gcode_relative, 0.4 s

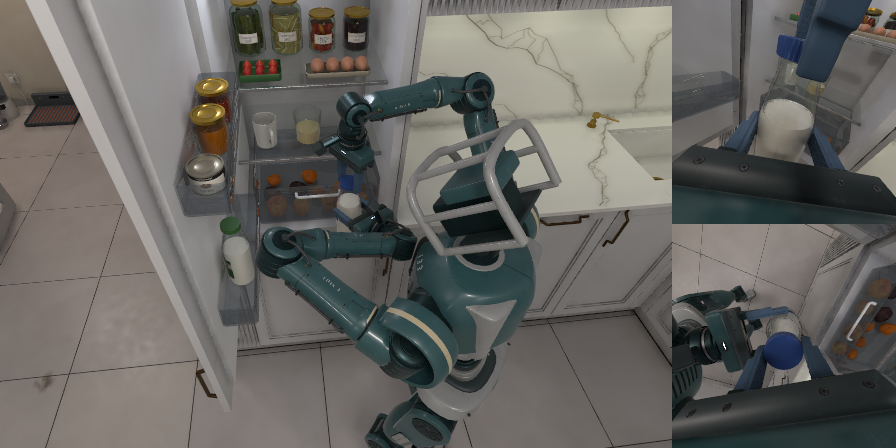R 393 -49 427, 1 2 -100, 98 -20 0, 47. L 394 -50 341, 95 -27 -18, -27 -96 1, 63. Camera -93 624 1145, 43 -54 -72, -78 -62 0

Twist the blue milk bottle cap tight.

T1 G91 G1 X0.1 Y0.5 Z-0.2 A-0.6 B0.8 C-44.5 S41.5
T2 G91 G1 X0.0 Y0.0 Z0.0 A0.0 B0.0 C0.0 S54.7
